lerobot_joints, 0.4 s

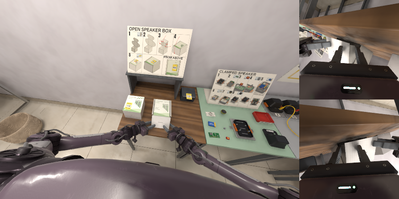R joints 10 46 -68 97 15 -8 52, 445 -70 36, 69 55 -48, -51 83 22, 46. L joints 21 46 -80 92 15 2 60, 442 48 34, 60 -68 -42, 62 73 -29, 37. Torso joints 861. Base. Head 10 52. Camera 127 12 745, 61 10 -79, 17 -99 0
{"right_j1.pos": 9.9, "right_j2.pos": 46.0, "right_j3.pos": -68.5, "right_j4.pos": 97.2, "right_j5.pos": 15.4, "right_j6.pos": -7.8, "right_j7.pos": 51.8, "right_grip.pos": 42, "left_j1.pos": 20.8, "left_j2.pos": 46.3, "left_j3.pos": -80.4, "left_j4.pos": 92.5, "left_j5.pos": 14.6, "left_j6.pos": 1.7, "left_j7.pos": 59.7, "left_grip.pos": 33, "t1.pos": 860.7, "forward.pos": 0.0, "left.pos": 0.0, "turn_left.pos": 0.0, "pan.pos": 9.5, "tilt.pos": 52.0}

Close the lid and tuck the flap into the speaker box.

{"right_j1.pos": 10.1, "right_j2.pos": 46.3, "right_j3.pos": -68.6, "right_j4.pos": 97.4, "right_j5.pos": 14.8, "right_j6.pos": -7.3, "right_j7.pos": 51.9, "right_grip.pos": 42, "left_j1.pos": 20.7, "left_j2.pos": 46.5, "left_j3.pos": -80.4, "left_j4.pos": 92.8, "left_j5.pos": 14.8, "left_j6.pos": 1.6, "left_j7.pos": 59.5, "left_grip.pos": 33, "t1.pos": 860.6, "forward.pos": 0.0, "left.pos": 0.0, "turn_left.pos": 0.0, "pan.pos": 9.5, "tilt.pos": 52.0}
